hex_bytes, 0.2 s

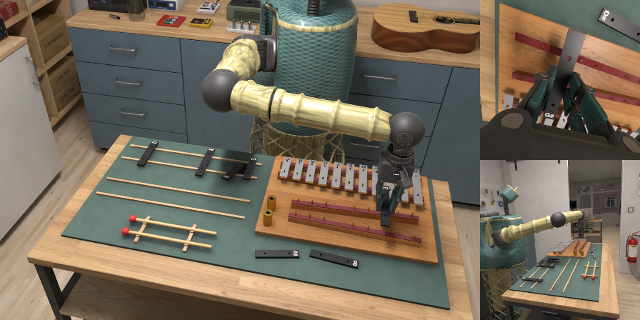R 398 850 920, 0 100 1, -97 0 23, 23. Base. Camera 977, 0 61 79, 100 -1 0

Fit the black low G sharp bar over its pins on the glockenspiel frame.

7FF56B83A800800800DFC800800800
